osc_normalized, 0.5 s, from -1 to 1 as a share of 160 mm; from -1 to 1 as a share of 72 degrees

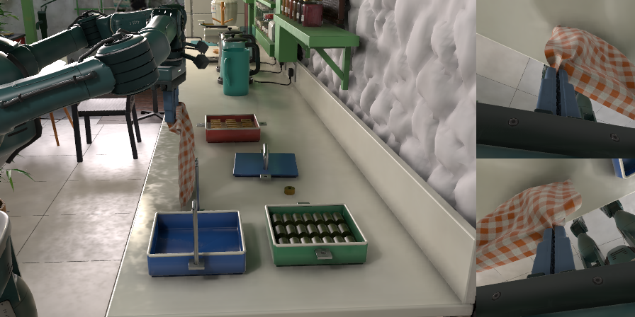R 440 54 222, -1 2 -100, -41 -91 -1, 2. L 466 212 220, -1 -1 -100, 7 -100 1, 2. Base. Camera 329 -1102 534, 21 92 -34, 97 -23 0

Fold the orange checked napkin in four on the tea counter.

[0.376, -0.069, -0.353, -0.005, -0.005, 0.023, 1.00, 0.379, -0.067, -0.351, 0.002, -0.001, -0.024, 1.00, 0.000, 0.000, 0.000]
